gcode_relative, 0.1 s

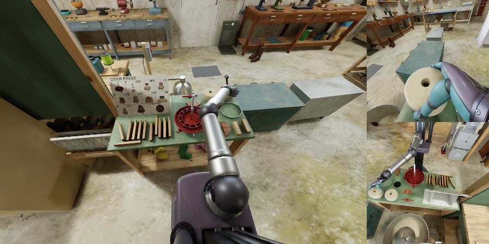R 856 -270 64, 67 5 -74, 8 -100 0, 96, tips 15 -22 118, 22 113 120, 3 112 122, -13 109 120, -28 104 102. Base. Camera 19 150 773, 59 -2 -81, -3 -100 0

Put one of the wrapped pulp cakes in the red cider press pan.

G91 G1 X-4.7 Y3.9 Z18.5 A-0.1 B0.0 C3.2 S96.0
